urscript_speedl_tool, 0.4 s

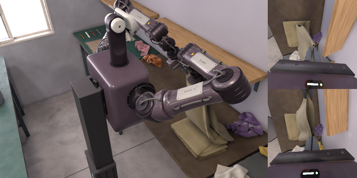R 293 741 1007, 37 84 40, 78 -52 36, 4. L 232 743 1139, 53 84 6, 78 -52 35, 6. Base. Camera 1176, -4 59 80, 100 7 0

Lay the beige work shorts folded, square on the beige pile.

speedl(in_tool([0.000, 0.000, 0.000, 0.00, 0.00, 0.00]), a=5) # right
rq_move(255) # right
speedl(in_tool([0.000, 0.000, 0.000, 0.00, 0.00, 0.00]), a=5) # left
rq_move(238) # left
set_base([0.000, 0.000, 0.000])
